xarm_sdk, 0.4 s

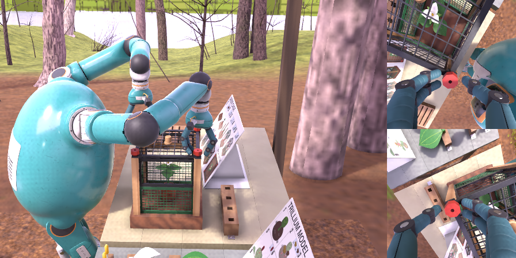R 332 -392 303, 0 0 -100, -67 74 0, 39, tips 0 -29 146, 12 27 147, -12 28 146. L 238 -108 303, -1 0 -100, -100 7 1, 38, tips 0 28 146, 12 -27 146, -12 -27 146. Base. Camera -314 -1575 974, 43 81 -40, 89 -46 2
right.set_servo_cartesian([332.3, -392.4, 303.0, -179.9, -0.1, -138.0])
right.set_gripper_position(261)
right.move_thumb(0.0, -28.5, 146.0)
right.move_index(11.5, 27.0, 146.6)
right.move_middle(-11.5, 27.6, 146.4)
left.set_servo_cartesian([238.5, -108.2, 302.5, 179.3, 0.2, -93.9])
left.set_gripper_position(257)
left.move_thumb(0.0, 28.1, 145.7)
left.move_index(11.5, -27.2, 146.5)
left.move_middle(-11.5, -26.9, 146.3)
base.move(0.0, 0.0, 0.0)

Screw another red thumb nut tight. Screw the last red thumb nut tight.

right.set_servo_cartesian([332.9, -390.3, 302.2, -180.2, -0.1, -84.2])
right.set_gripper_position(263)
right.move_thumb(0.0, -28.7, 145.9)
right.move_index(11.5, 27.6, 146.5)
right.move_middle(-11.5, 27.6, 146.3)
left.set_servo_cartesian([240.0, -109.6, 301.6, 179.6, 0.5, -39.8])
left.set_gripper_position(256)
left.move_thumb(0.0, 28.2, 145.7)
left.move_index(11.5, -27.2, 147.0)
left.move_middle(-11.5, -27.4, 146.3)
